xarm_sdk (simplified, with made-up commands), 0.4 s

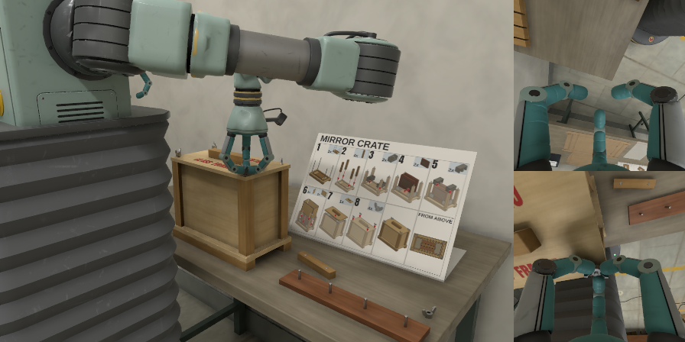R 361 -138 1029, -2 2 -100, -69 -72 0, 10, tips 0 -16 132, 11 4 131, -12 6 132. L 404 420 1158, 0 0 -100, -66 -75 0, 37, tips 0 27 133, 23 -13 132, -23 -13 132. Base. Camera -227 -738 1261, 70 67 -26, 69 -72 -1
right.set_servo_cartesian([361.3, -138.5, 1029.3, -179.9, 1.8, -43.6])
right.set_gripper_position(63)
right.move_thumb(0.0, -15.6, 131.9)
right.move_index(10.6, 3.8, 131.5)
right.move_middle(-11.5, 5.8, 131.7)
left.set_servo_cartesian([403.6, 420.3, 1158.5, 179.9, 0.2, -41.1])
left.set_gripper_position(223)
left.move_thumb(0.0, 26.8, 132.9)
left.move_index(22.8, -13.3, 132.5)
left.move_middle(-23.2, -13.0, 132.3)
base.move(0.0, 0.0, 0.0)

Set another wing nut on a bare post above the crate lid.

right.set_servo_cartesian([358.4, -137.1, 1028.2, -179.9, 1.8, -102.7])
right.set_gripper_position(0)
right.move_thumb(0.0, -11.4, 129.3)
right.move_index(9.3, 4.8, 131.1)
right.move_middle(-9.0, 1.9, 129.7)
left.set_servo_cartesian([403.6, 420.1, 1158.5, 179.9, 0.2, -41.1])
left.set_gripper_position(224)
left.move_thumb(0.0, 27.6, 132.5)
left.move_index(22.9, -13.4, 132.4)
left.move_middle(-23.2, -13.1, 132.2)
